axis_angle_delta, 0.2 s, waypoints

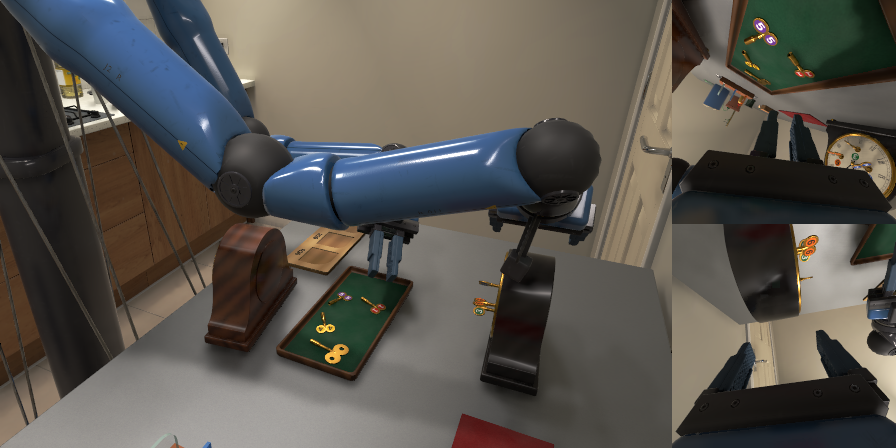R 710 -217 204, 26 72 -65, -94 34 0, 86. L 513 -140 82, -10 -85 -52, 96 6 -28, 21. Base. Camera 471 -820 493, -5 90 -44, 100 5 0

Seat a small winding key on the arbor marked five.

right position: 0.0 0.0 0.1; rotation: 0.89 -0.11 0.45 0.1
left position: -3.6 0.6 -0.6; rotation: 0.10 -0.36 -0.93 22.1
base: 0.0 0.0 0.0
